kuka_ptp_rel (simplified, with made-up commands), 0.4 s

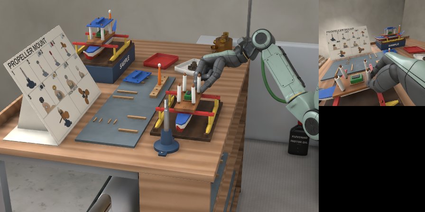R joints 31 2 128 41 -89 17, 548 -60 104, 25 62 -74, 94 -33 4, 0, tips 20 44 149, 22 69 150, 8 54 76, -13 51 68. Torso joints 576. Base. Camera -31 1499 804, 39 -82 -42, -91 -42 -1

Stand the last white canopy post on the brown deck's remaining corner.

PTP_REL {A1 0.15, A2 0.78, A3 1.06, A4 0.11, A5 -1.44, A6 1.10}
